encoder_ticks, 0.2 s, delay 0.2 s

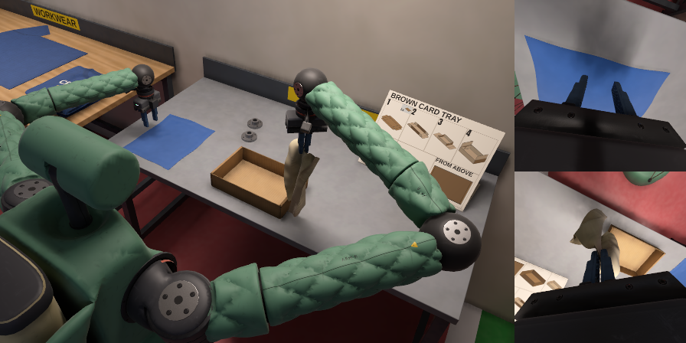R joints 104 48 -82 115 106 -102 30, 664 -180 316, 1 0 -100, -62 78 -1, 5. L joints 79 71 -79 95 86 -91 -64, 761 578 66, 0 0 -100, 100 5 0, 45. Torso joints 558. Base. Camera -216 -585 1054, 64 41 -65, 55 -83 2
3236,2597,1115,3351,3255,883,2394,5,2948,2853,1151,3124,3031,1014,1323,45,558,0,0,2048

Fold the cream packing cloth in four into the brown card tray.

3220,2655,1140,3406,3264,868,2233,0,2948,2853,1150,3124,3031,1014,1323,45,558,0,0,2048
